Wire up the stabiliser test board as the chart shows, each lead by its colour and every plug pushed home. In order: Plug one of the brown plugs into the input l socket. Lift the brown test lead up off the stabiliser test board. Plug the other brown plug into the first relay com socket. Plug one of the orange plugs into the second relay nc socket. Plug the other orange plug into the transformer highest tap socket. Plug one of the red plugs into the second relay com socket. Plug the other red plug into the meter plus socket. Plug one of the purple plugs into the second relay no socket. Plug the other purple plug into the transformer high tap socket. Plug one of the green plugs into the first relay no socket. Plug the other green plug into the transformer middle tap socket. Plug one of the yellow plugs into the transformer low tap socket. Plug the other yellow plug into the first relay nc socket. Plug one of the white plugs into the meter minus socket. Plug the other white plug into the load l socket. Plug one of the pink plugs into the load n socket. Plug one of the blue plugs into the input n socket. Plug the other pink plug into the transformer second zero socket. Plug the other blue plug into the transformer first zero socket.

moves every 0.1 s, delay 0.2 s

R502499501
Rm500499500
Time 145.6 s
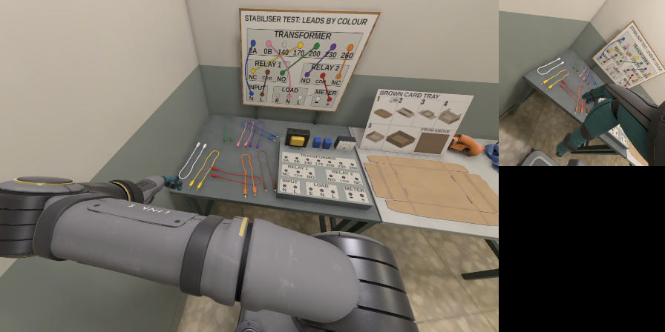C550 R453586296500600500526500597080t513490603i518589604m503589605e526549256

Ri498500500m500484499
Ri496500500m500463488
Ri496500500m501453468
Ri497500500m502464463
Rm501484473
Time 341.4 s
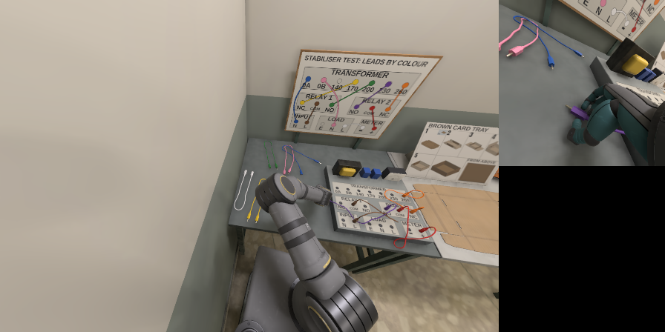C550 R583690364483597518573500569013t514521590i514558592m505537562e519596309

Rt500504500i500495499
Rt500505500
Ri501495500
Ri500495500
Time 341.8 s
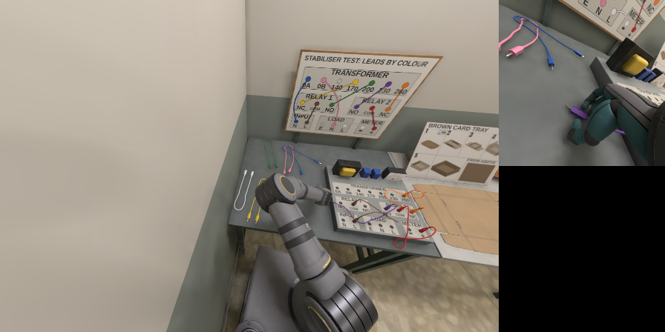C550 R583691364483597518573500569012t514522590i514557592m505537562e519596309

Ri500495500
Rt500502500i501495500
Rt500498500i500499500
Rt501503498i501496497m500500499
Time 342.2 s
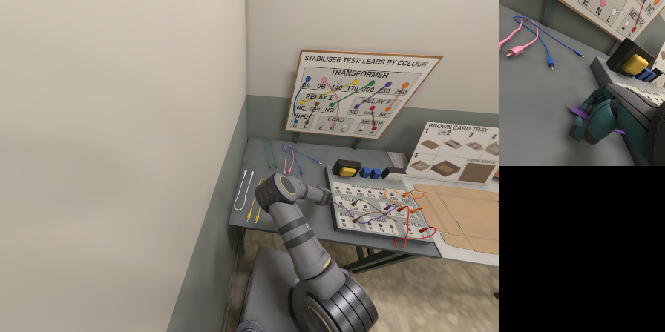C550 R583691364483597518573500569005t514526590i515551592m506537562e519596309

Rt501509495i502492494m500500497
Rt501512495i502490494
Rm500500497
Rt501511495i501491496m500500497
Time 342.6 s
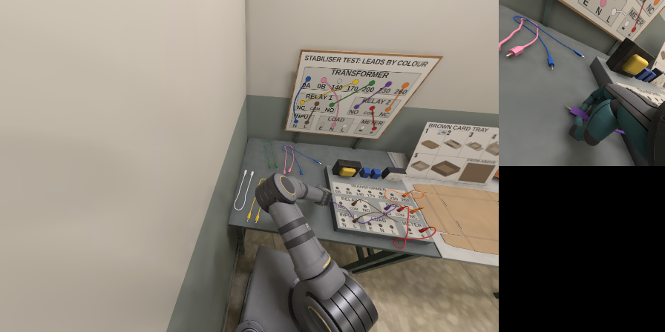C550 R583691364483597518573500569003t515527590i516548590m506537561e519596309

Rt502511495i502490496
Rm500500497
hold
hold
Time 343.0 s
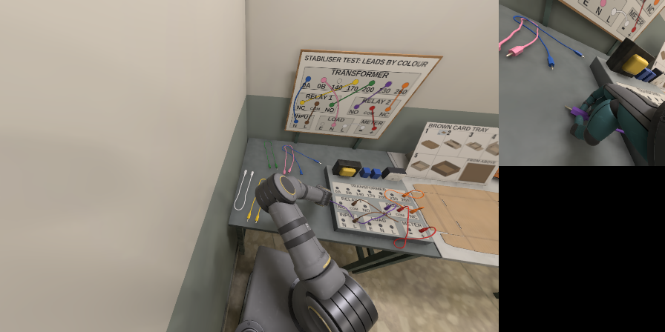C550 R583691364483597518573500569001t514528590i516547591m506537557e519596309

R503485498m500500498
R507469496
R514453492497499498500e508460489
R522446488494497495500m500501499
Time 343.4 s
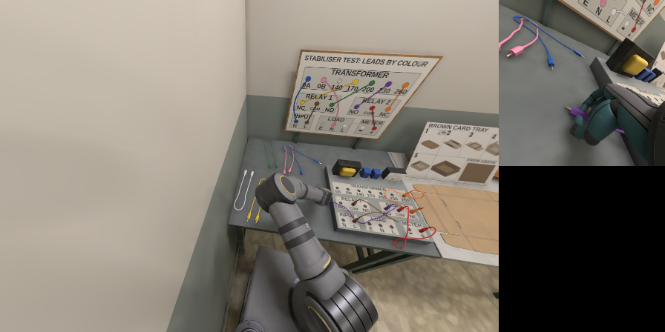C550 R583689364483597518573500569001t515528590i516547591m506537555e519595309

R528440484491495491500
R534437482489494489500e516453477
R537436481488494487500e509464477
R539438480487493486500e501479483
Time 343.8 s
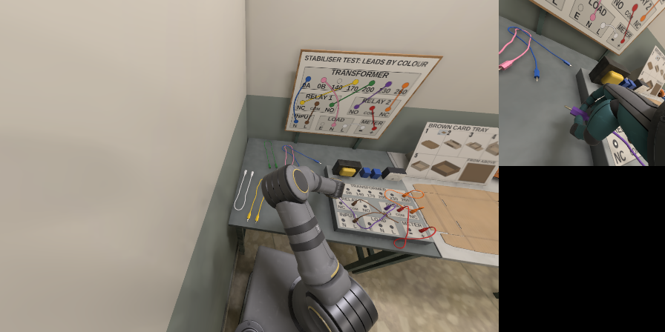C550 R590671360488599512570500571002t515528590i516547591m506538553e523579304

R543441480486493484500
R549444481485492483500
R555452483486492482500
R561462486486492482500
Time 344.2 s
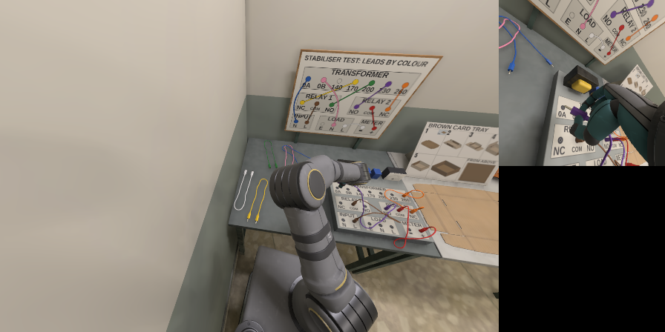C550 R604648353505600497564499577002t515528590i516547591m506538553e525569297

R568476490487492481500
R573488493487492481500
R574499498488492481500
R573508504489492480500
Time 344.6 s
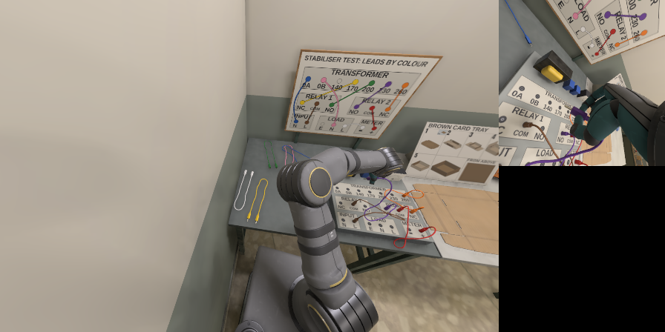C550 R626633347528594482555500583002t515528590i516547591m506538553e531571301

R572517510490492480500
R571524515491492481500
R567532518492492482500
R561539520493492483500
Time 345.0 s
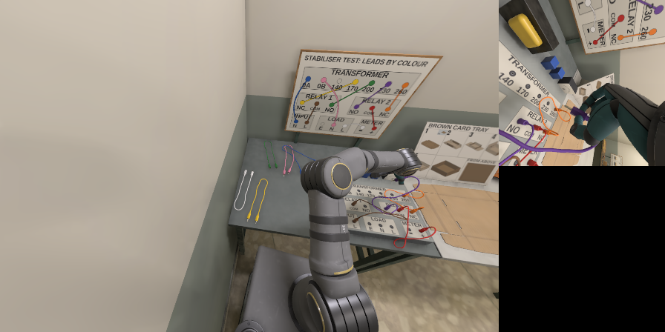C550 R653635348552581472547500588002t515528590i516547591m506538553e547579309

R547548517494493485500
R533555513496494487500e540534497
R518557507497496491500e539515489
R508551504499498494500e539503484
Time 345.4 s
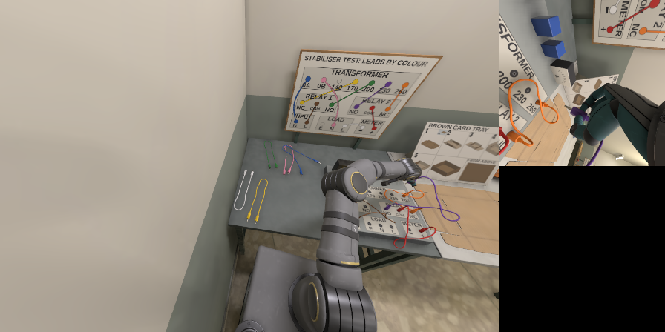C550 R676647354570565470539501592002t515528590i516547591m506538553e565595313

R501539504e530504487
R499528504
R499517503
hold
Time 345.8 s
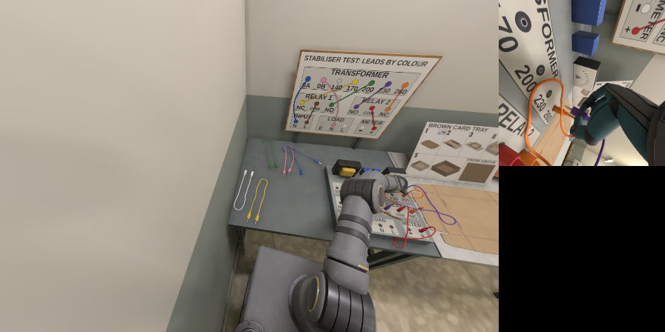C550 R681666355576557470536501593002t515528590i516547591m506538553e578599309

hold
hold
hold
Rt502512494
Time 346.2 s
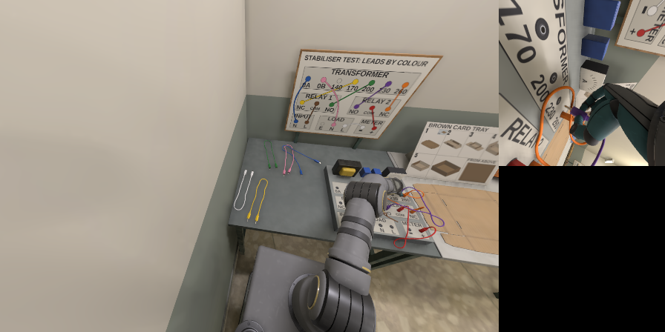C550 R681670356576557471535500593002t515528590i516547591m506538553e580601308

hold
hold
hold
hold
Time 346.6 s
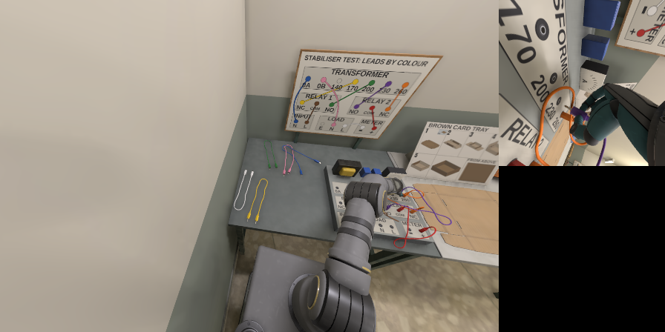C550 R681670356576558471535500594002t515528590i516547591m506538553e580601308

hold
hold
hold
hold
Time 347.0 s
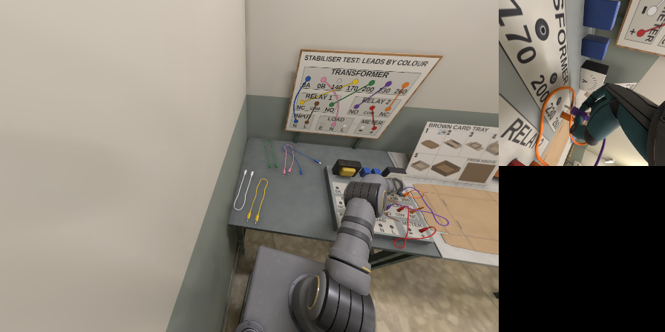C550 R681670356576558471535500594002t515528590i516547591m506538553e580601308

R498501501
R497502502
R497504502
R498506500
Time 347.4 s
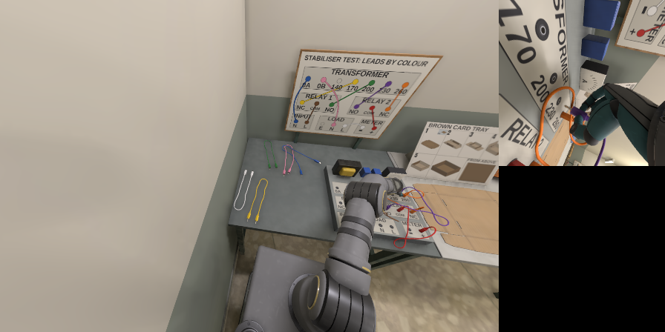C550 R681670356576558471535500594002t515528590i516547591m506538553e580601308

R499506500
R500505500
R501503500
R502503500
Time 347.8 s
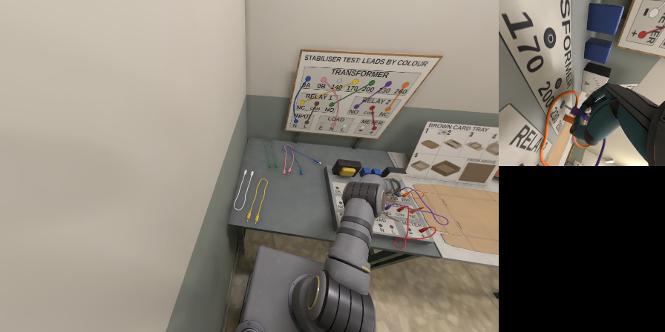C550 R680672356576558471536500593002t515528590i516547591m506538553e580602309

R501503500
R499502501t501512494i502488493
R496502501
R494502502
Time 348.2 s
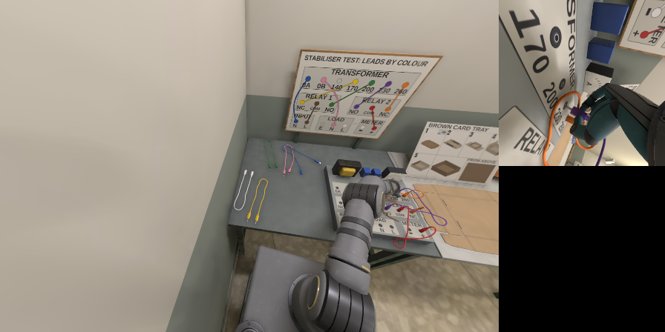C550 R680673356576558471535500594002t515528590i516547591m506538553e580603309

R495502501
hold
hold
hold
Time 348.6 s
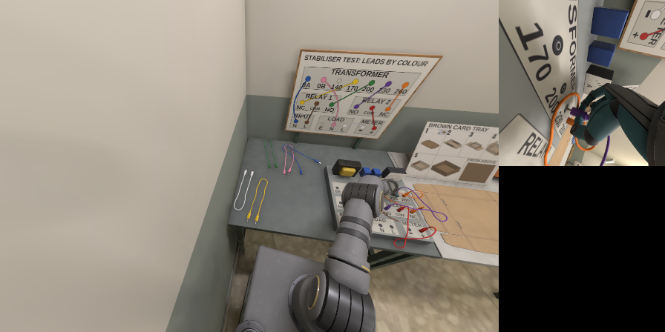C550 R679674357577557471535500593002t514528590i517547591m506538553e580603309

R499501499
hold
hold
hold
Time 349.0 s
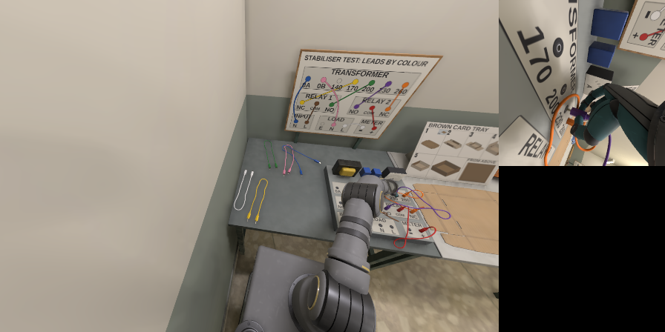C550 R679674357577557471535500594002t514528590i517547592m506538553e579603309

R500501499t503515492i502485491
R501502499t503520488i503481486
R501504499
R500505499t504521487
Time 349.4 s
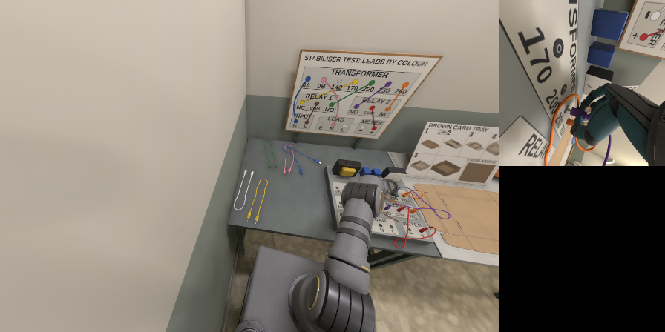C550 R679674357577557471535500594002t514528590i516547592m506538553e579603309

R500507500i505480486
R500507500
R500508500
R499509500
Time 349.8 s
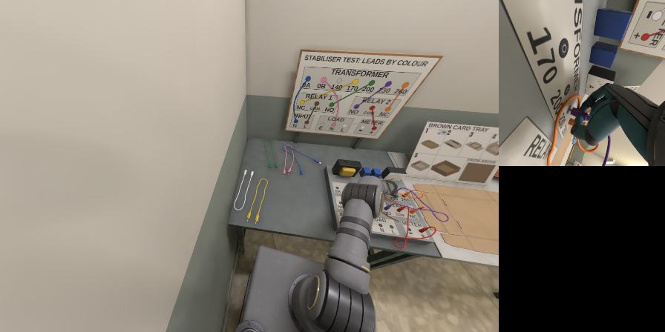C550 R679675357577557471535500594001t514528590i515547592m506538553e580604309

hold
hold
hold
hold
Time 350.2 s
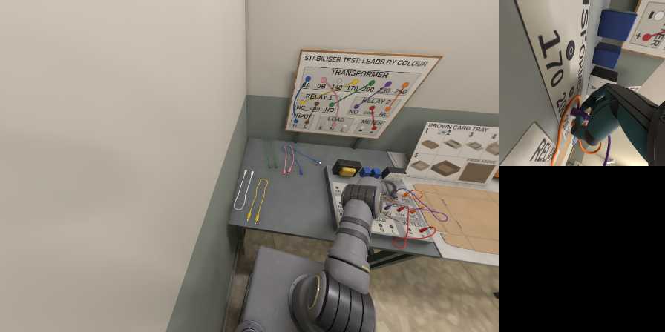C550 R679676357577557471535500593001t513528590i515547592m506538553e580605309

R500501499500500500500t504519489i504482487
R500497499t502510495i502492494m500499504
Rt501498499i500505498m500498507
R500497500t500493501i498510500m500500505
R499497501t500492501i498511500m500500505
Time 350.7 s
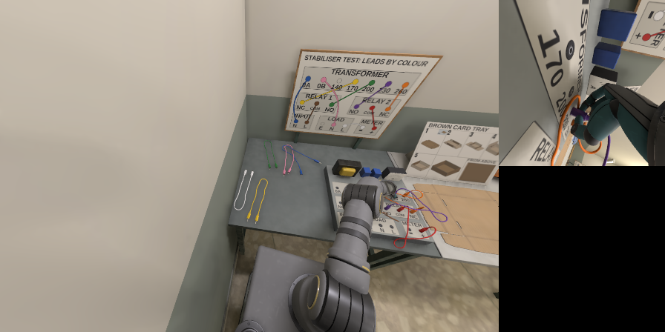C550 R679676357577557471536500593001t514528590i516548592m506537555e580605309

R497496502m500500504
R489491504t500498500i500502500
R480483508
R468472512
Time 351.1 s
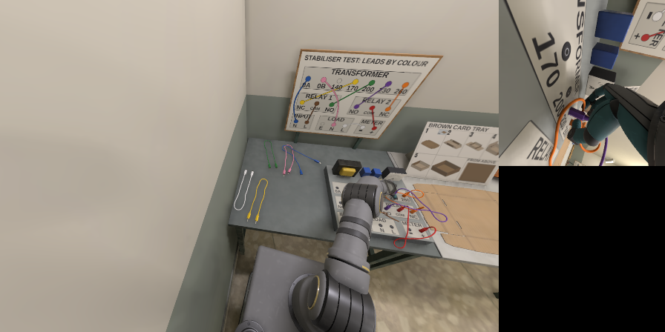C550 R678675357577557471535500593014t514521591i514559591m506536562e580604309

R460461515i500499500
R458448515
R460439514
R468435511
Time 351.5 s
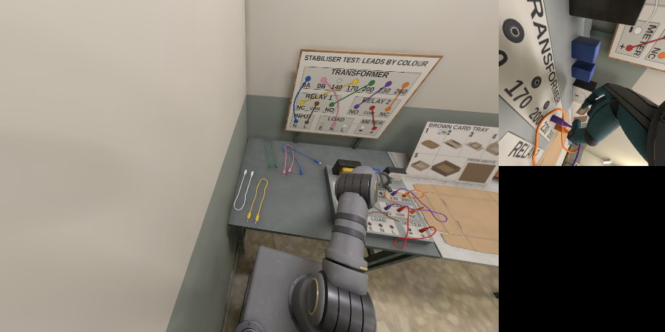C550 R666664362577557472535499594013t514521591i514557591m506536562e572594311

R477436507
R486442504
R491451502
R495469502
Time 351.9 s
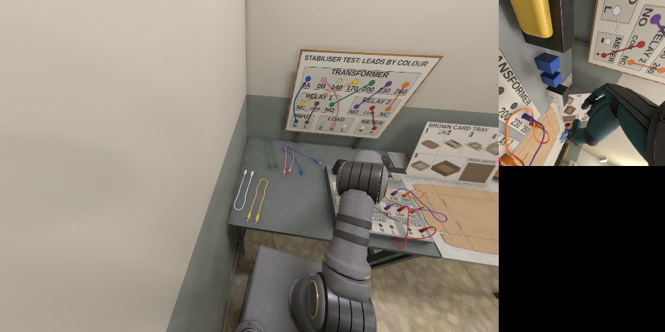C550 R656641366577557472535499594013t514521591i514557591m506536562e564577306

hold
hold
hold
hold
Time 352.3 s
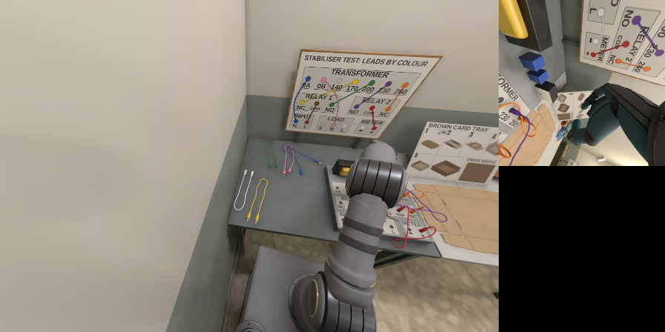C550 R654631366577557471535500594013t514521591i514557591m506536562e564569300

hold
B507500500
B519501500
B532503500
B544503500
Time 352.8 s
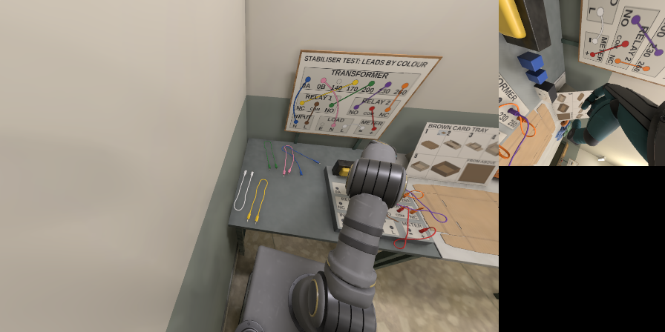C550 R654630367577557471536499593013t514521591i514557591m506536562e564569300

B553504500
B559504500
B561504500
B561504500
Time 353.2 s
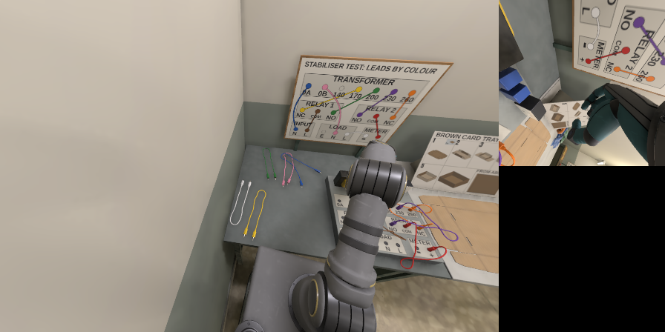C550 R654631367577557471535500593013t514521591i514557591m506536562e564570297

B557504500
R500499499 B550504500
B540503500
B528502500
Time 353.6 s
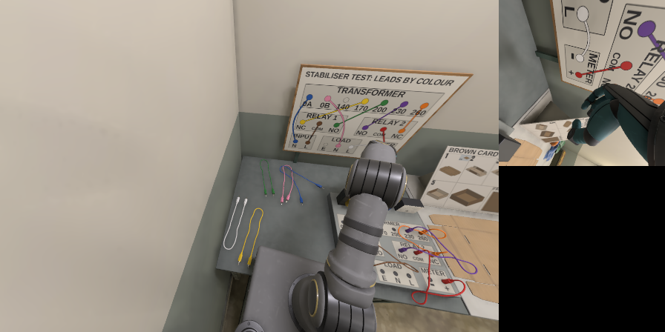C550 R654631366577557471535500593013t514521591i514557591m506536562e564569297

B515501500
hold
hold
hold
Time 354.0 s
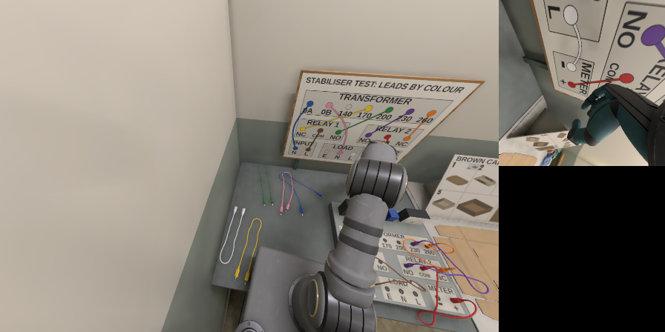C550 R654631366577557471536500593013t514521591i514557591m506536562e564569299

hold
hold
hold
R486502499497500500500
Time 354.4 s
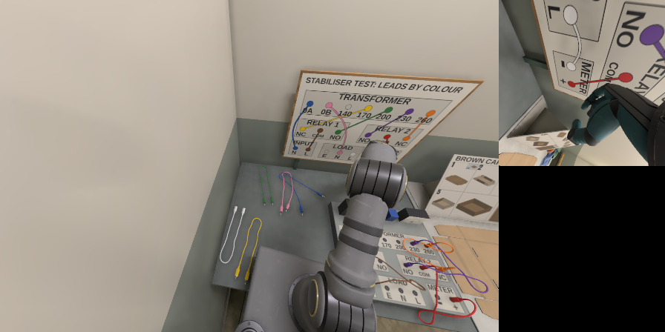C550 R654631366577557471536500593013t514521591i514557591m506536562e564569300

R471507499494500501500
R454512499490499503500
R444516499486499504500
R437519499482498507500
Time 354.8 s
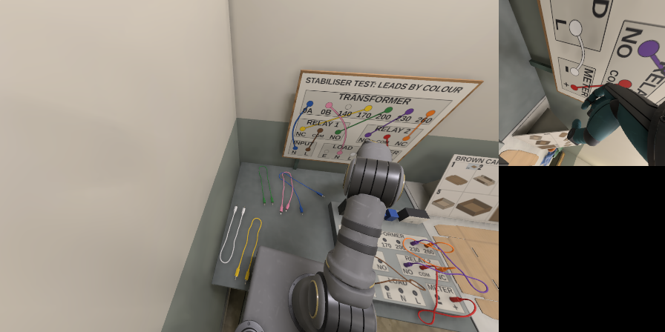C550 R647632366576556469535504593013t514521591i514557591m506536562e562568300

R432521499478497509500
R431520498475494513500
R431520498473492516500
R435519498474490518500
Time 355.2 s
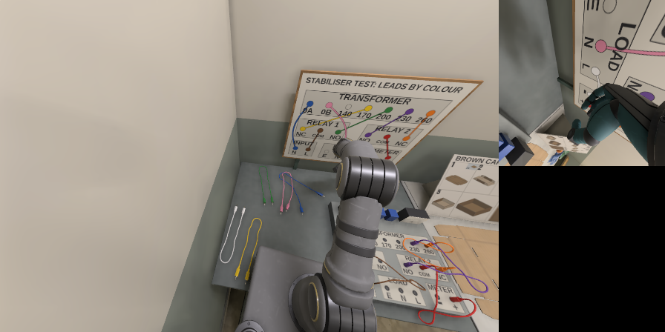C550 R624639365573554459531528591013t514521591i514557591m506536562e557566299

R439518499475488520500
R445517498476486521500
R449515498478485522500
R452514498480484523500
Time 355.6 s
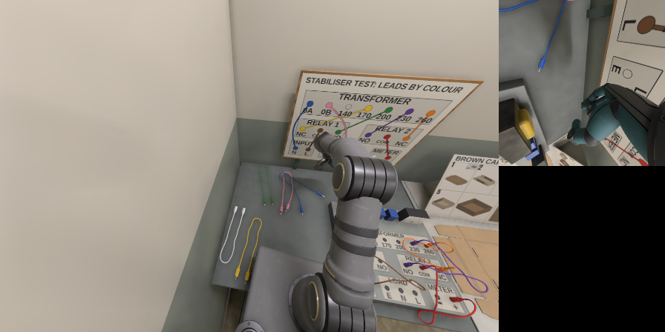C550 R601646364568555451509560579013t514521591i514557591m506536562e556566299

R453513498482484524500
R456512498483483524500
R457512498485482525500
R458512498487481525500
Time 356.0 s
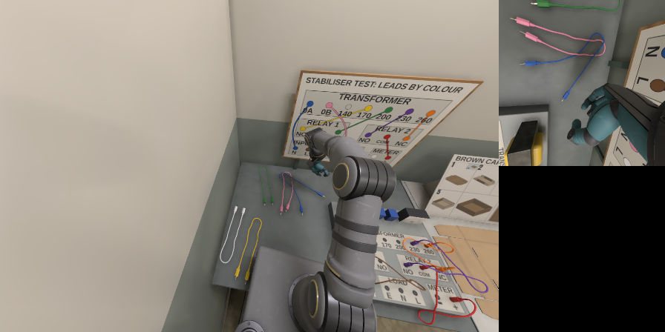C550 R583651363562560449475576560013t514521591i514557591m506536562e558569302

R458512498489481526500
R459511498490481526500
R459511498492481527500
R459512498493481527500
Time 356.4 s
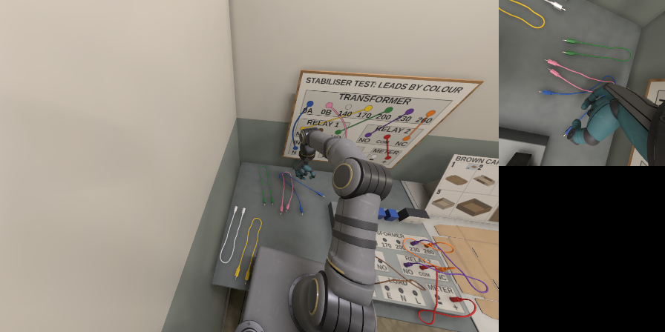C550 R566656363554570453440571537013t514521591i514557591m506536562e562574305

R458514498495481528500
R457515498496481528500
R457516497498482528500
R457519497500483528500
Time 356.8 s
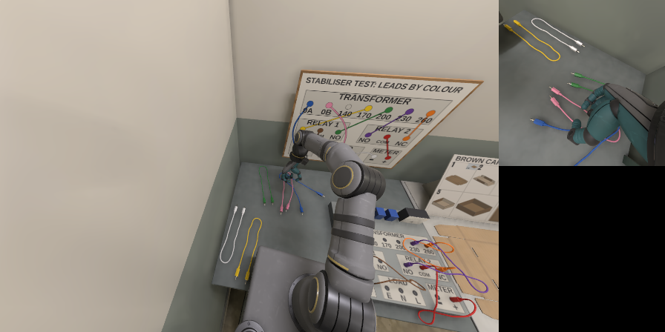C550 R550661362539582458413548514013t514521591i514557591m506536562e565581308

R457522497501483527500
R459525498502485525500
R462526498502488522500
R469524498501493514500
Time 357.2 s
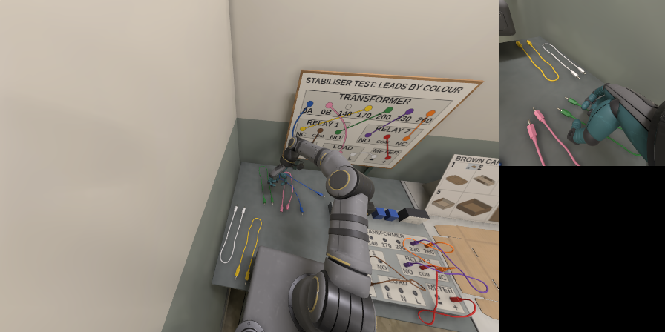C550 R534669361518592464402516492013t514521591i514557591m506536562e566591312

R476519498
R486511499
hold
hold
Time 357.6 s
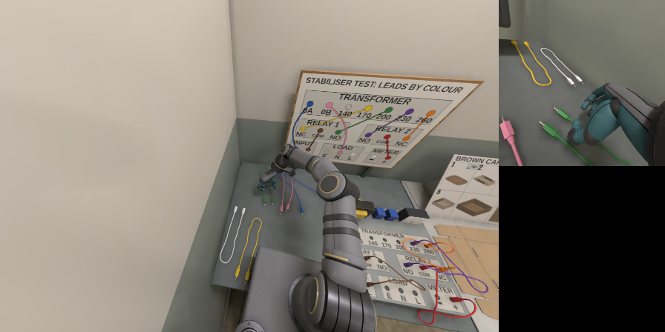C550 R522677361506594466401500483013t514521591i514557591m506536562e564601315

hold
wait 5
R499506493500502501500
R498514487500504501500
R497520483501506501500
